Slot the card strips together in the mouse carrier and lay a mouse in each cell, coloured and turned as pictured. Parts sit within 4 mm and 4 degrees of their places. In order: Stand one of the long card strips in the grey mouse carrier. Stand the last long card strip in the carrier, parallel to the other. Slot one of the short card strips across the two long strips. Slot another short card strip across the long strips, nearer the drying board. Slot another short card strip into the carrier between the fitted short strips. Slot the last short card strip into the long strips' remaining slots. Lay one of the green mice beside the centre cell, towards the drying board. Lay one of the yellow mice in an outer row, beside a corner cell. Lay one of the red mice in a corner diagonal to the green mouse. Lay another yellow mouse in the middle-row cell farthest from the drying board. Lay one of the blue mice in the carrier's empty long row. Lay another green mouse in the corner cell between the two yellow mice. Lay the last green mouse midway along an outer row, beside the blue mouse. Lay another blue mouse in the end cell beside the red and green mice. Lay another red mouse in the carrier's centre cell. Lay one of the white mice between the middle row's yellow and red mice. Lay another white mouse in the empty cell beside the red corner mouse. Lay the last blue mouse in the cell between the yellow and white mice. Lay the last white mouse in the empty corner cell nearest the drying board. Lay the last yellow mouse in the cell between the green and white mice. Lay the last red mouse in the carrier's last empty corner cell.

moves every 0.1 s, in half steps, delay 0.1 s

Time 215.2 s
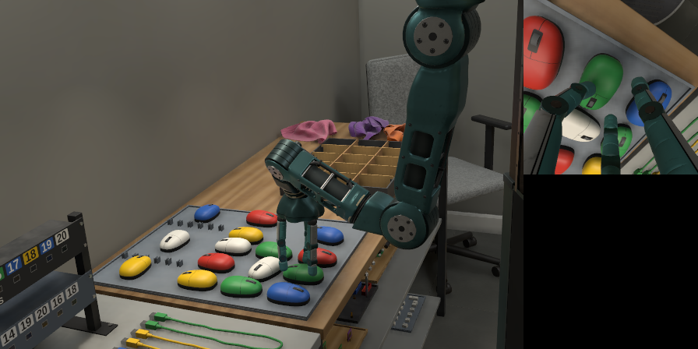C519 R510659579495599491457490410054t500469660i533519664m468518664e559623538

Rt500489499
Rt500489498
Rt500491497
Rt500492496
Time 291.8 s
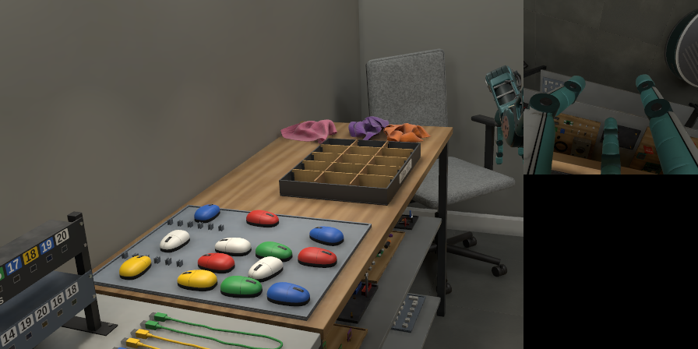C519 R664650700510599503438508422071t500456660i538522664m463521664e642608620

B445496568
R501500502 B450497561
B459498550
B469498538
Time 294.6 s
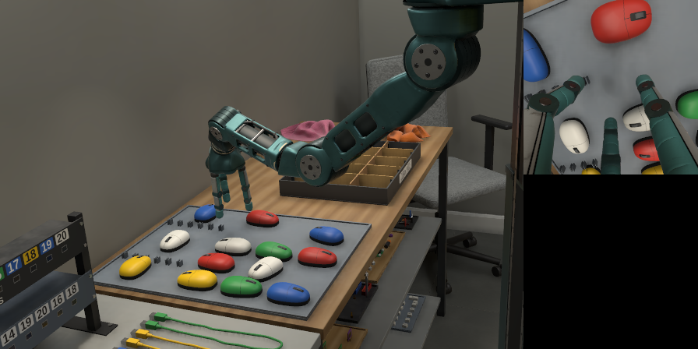C519 R471650648504599510531508405071t500456660i538522664m463521664e525607586

hold
hold
hold
hold
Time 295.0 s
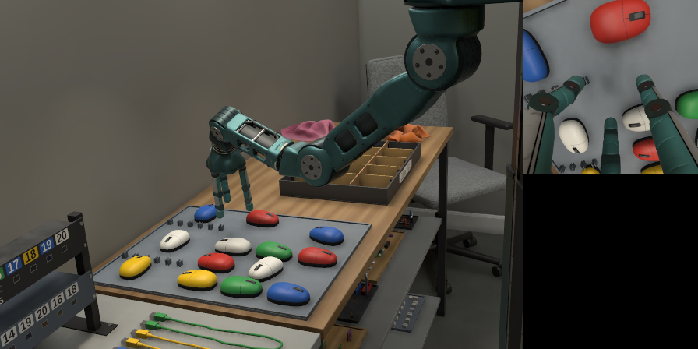C519 R471651648504599510531508405071t500456660i538522664m463521664e525607585

R496498482496510501500t500495498 B500500500
R492498461494522502500t500493497
R485500442493532504500t500493497
R484502430491540505500t500493496
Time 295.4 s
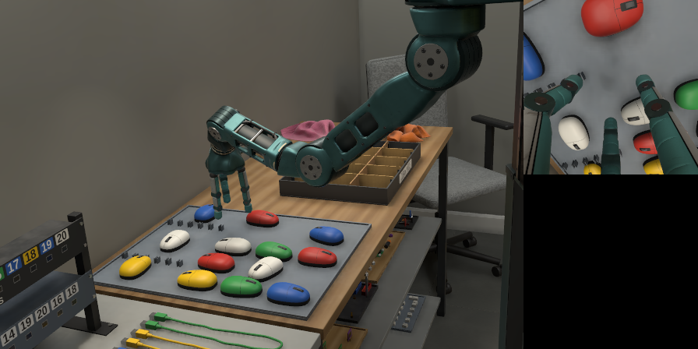C519 R470650644503600507523506403074t500452659i538522664m463521664e524607584

R483500421489544506500t500497496
R482500418489548506500t500501497
R482504413489550504500t500505497
R482506413490550503500t500505498
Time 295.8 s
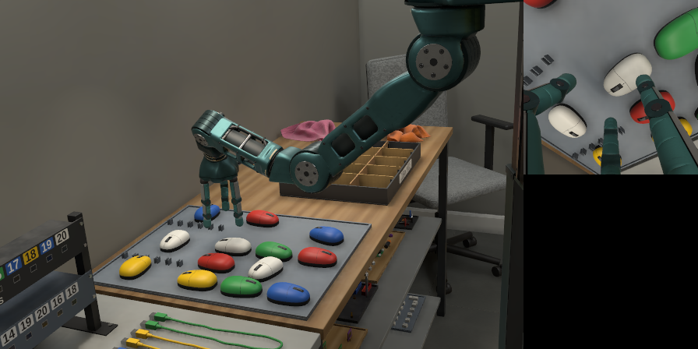C519 R466651625499600499485499401076t500448654i538522664m463521664e519608576

R482508420492546502500
R485512427492542502500
R489516439492536502500
R491522452494528500500
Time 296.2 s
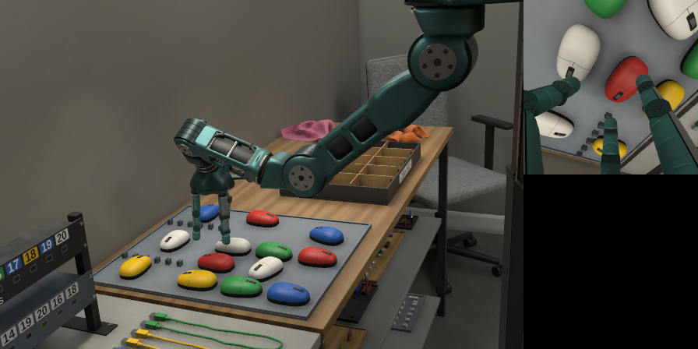C519 R462652609496600494456493410073t500452652i538522664m463521664e516607571

R494528475496516499500
R498528492
R500520500
hold
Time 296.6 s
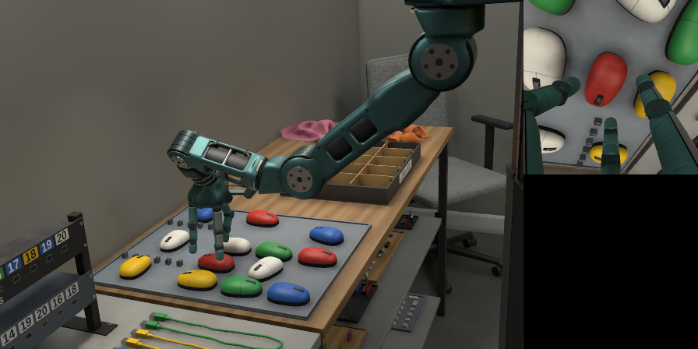C519 R461658602495600492444491417073t500452652i538522664m463521664e515607569

hold
hold
hold
R503508501500492500500
R503518501500484500500
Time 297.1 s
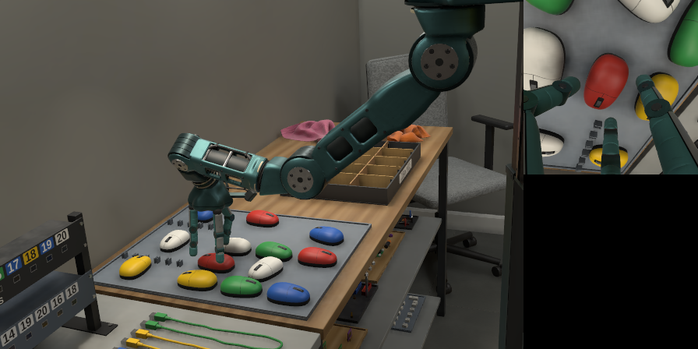C519 R461659603495600492445490417073t500452652i538522664m463521664e515607569

R503526501
R500530500
R500528500
R500520500
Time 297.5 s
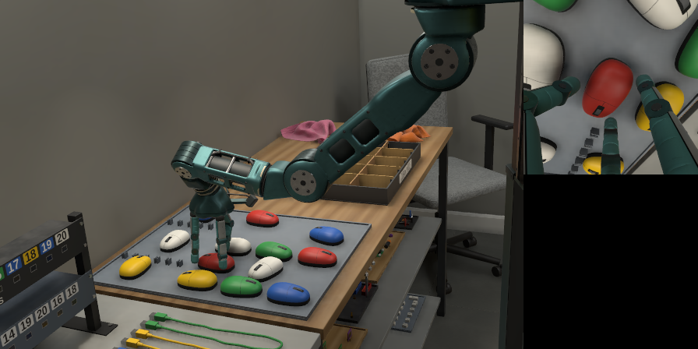C519 R461664603495600492451490414073t500452652i538522664m463521664e517609568

R500510500
hold
hold
Rt500511500
Rt500509503
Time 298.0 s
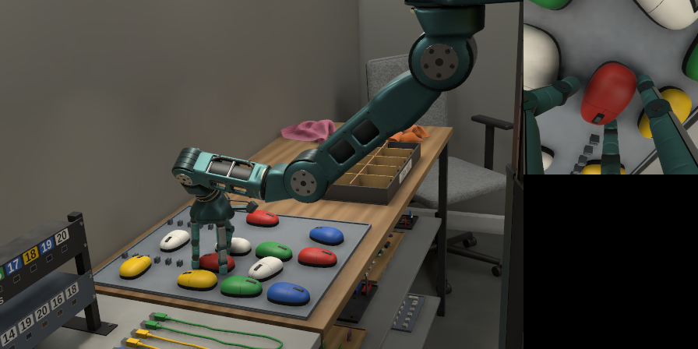C519 R461667603495600492451490414073t500452652i538522664m463521664e517609568

Rt500507504
Rt500507503
Rt500508503
R500500500t500508503
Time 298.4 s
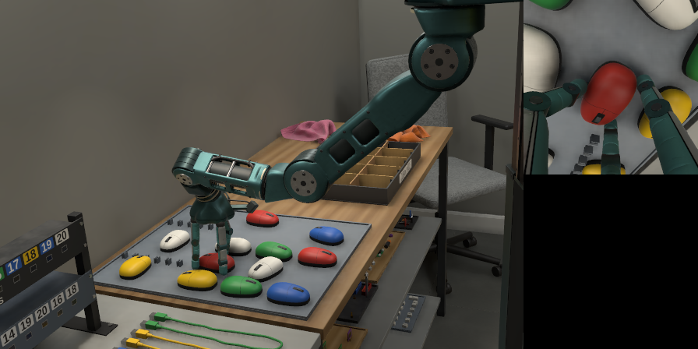C519 R461667603495600492451490414068t500461656i538522664m463521664e517609568

Rt500509502
Rt500513500
Rt500513499i498499500m501499500
Ri497498500m503499500
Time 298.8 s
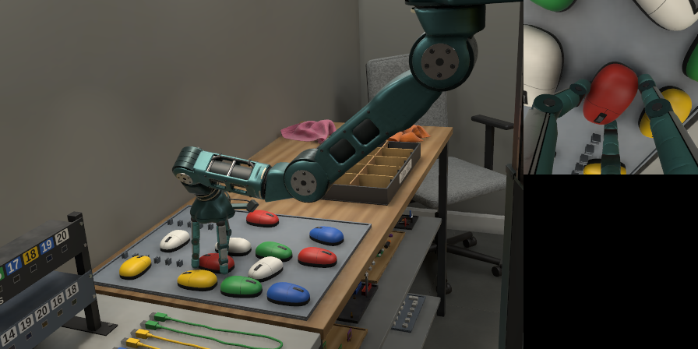C519 R462666603495600492451491414067t500466660i540523664m461522664e517609568

Ri495498500m504498500
Ri495498500
Rm505497500
R499498496
R499488496m504498500
R499474498
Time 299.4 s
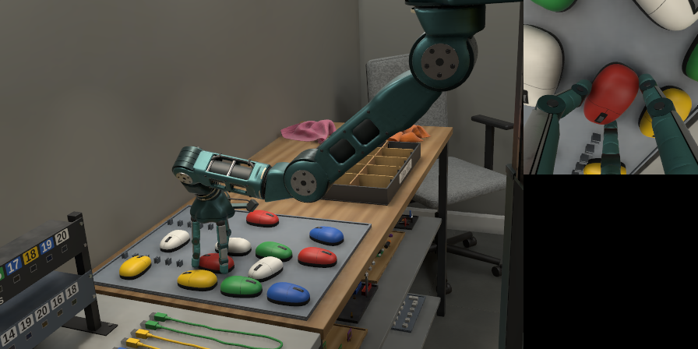C519 R462666603495600492451491414066t500466660i540523664m462522664e517609568

R500462500
R501458502
R500462500
R500476500
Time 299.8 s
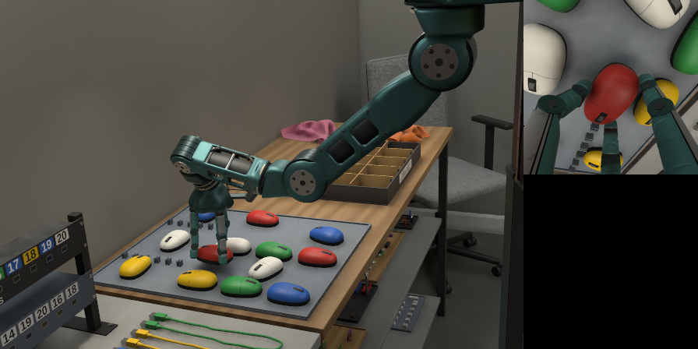C519 R461659603495600492451491414066t500467660i540523664m462522664e517609569

hold
hold
hold
R500488500
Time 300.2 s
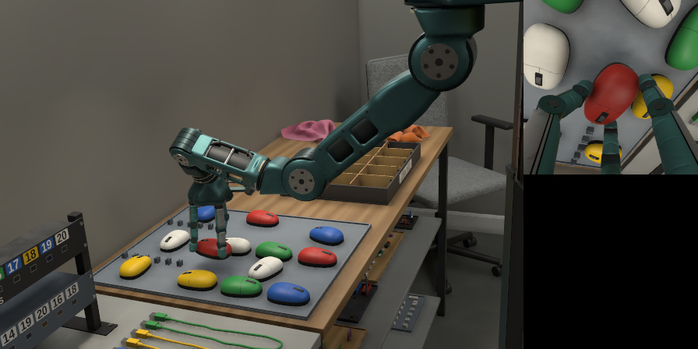C519 R461656603495600492451490414066t500467660i540523664m462522664e516608569

R503476501
R513476515
R528482529502500499500
R544486545501502497500
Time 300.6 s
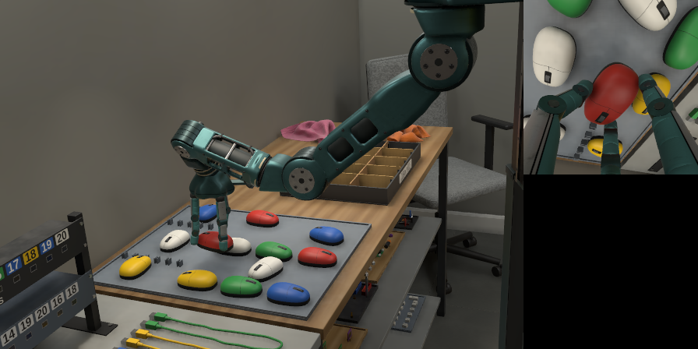C519 R463652605495600492451491413066t500467660i540523664m462522664e516608569

R554488556501502496500
R565490565503502495500
R574492573
R583496580503500497500
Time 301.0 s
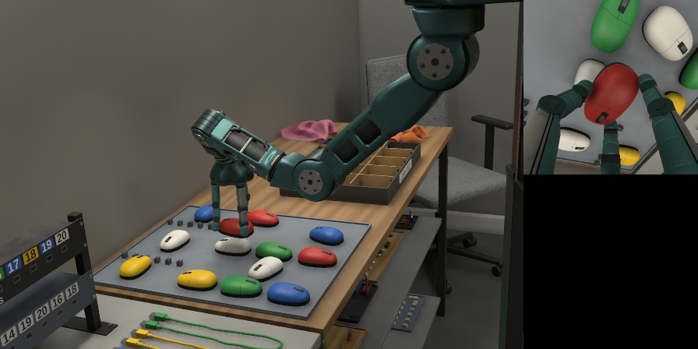C519 R476649618498600494449493414066t500467660i540523664m462522664e522611575

R589498587503500495500
R595500591503500495500
R598500594503500497500
R600500594505500496500
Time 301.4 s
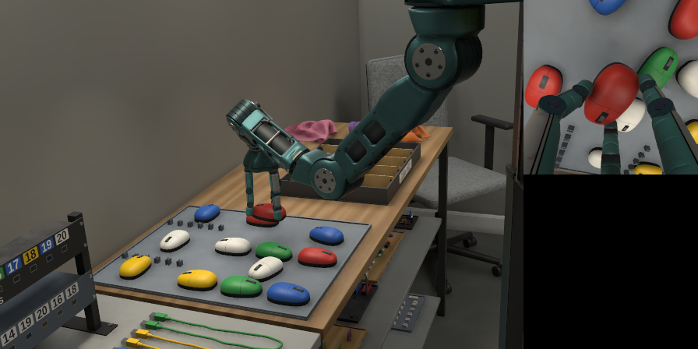C519 R496649637500600495449496414066t500467660i540523664m462522664e532614583

R604500595504498494500
R605502596
R605502596503496497500
R604502593505496496500
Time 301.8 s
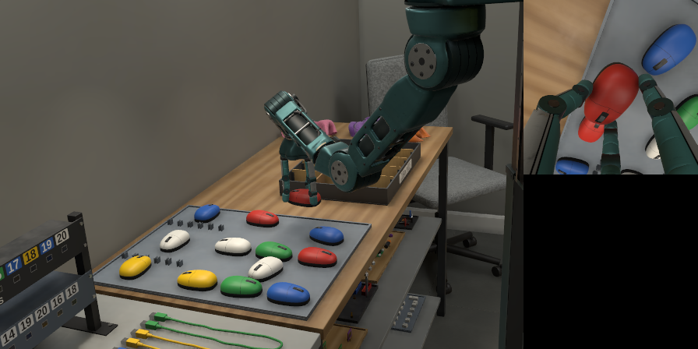C519 R519649658503600497450499413066t500467660i540523664m462522664e542615592

R600502589505494496500
R597502586505494496500
R594502583505494496500
R588500577505494496500
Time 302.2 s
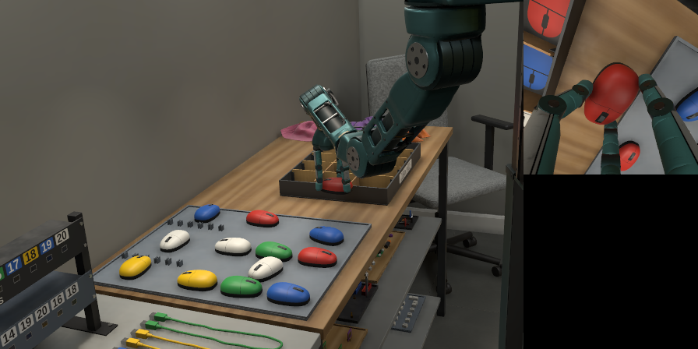C519 R541650678506600499454502411066t500467660i540523664m462522664e552611602

R583500570506494498500
R572500561506494498500
R563500551506496498500
R549500541506496498500
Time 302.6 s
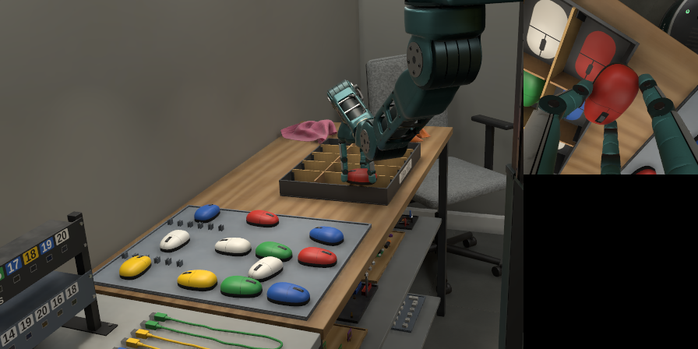C519 R559651692507600503458506409066t500467660i540523664m462522664e560605610

R537500530
R519500515504498499500
R506498504
hold
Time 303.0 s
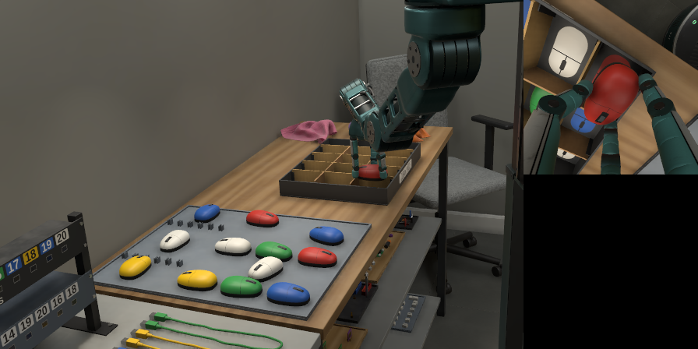C519 R566651698508600505460508409066t500467660i540523664m462522664e564602614

hold
R497504499499500498500m505497500
R497512499499502498500t500506499m503498500
R499526498
